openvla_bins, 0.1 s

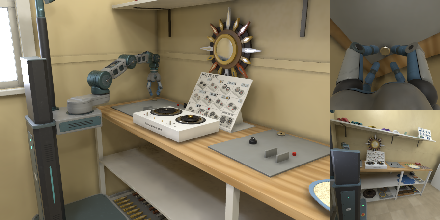R -80 -132 2267, 1 97 25, -78 -15 61, 52, tips 0 -35 158, 36 0 158, 0 35 158, -36 0 158. Base. Camera 505, -2 -97 -25

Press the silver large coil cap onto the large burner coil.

128 135 130 128 128 128 82 128 128 128 128 128 128 128 128 128 128 128 128 128 128 128
